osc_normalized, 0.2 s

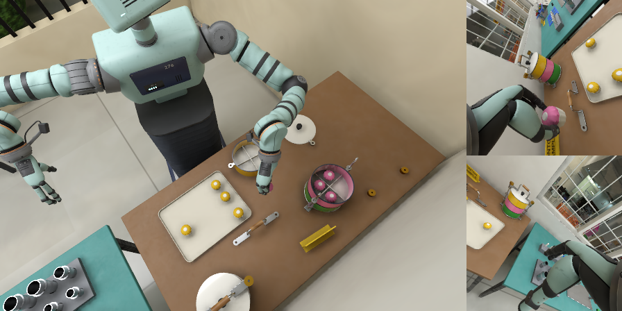R 367 -390 333, 0 0 -100, 100 0 0, 81, tips 13 -10 103, 18 89 104, 3 90 105. L 569 191 216, 17 19 -97, -74 67 0, 19, tips 13 -17 104, 13 -60 105, 6 -37 56. Base. Camera 794 34 1020, -41 11 -90, 36 93 -6

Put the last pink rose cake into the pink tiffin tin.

[0.000, 0.000, 0.000, 0.000, 0.000, 0.000, -1.00, 0.000, 0.000, 0.000, 0.000, 0.000, 0.000, 0.000, 0.000, 0.000, 0.065, 0.269, 0.099, 0.000, 0.004, 0.108, 0.90, 0.000, 0.000, 0.000, 0.000, 0.000, 0.000, 0.000, 0.000, 0.000, 0.000, 0.000, 0.000]
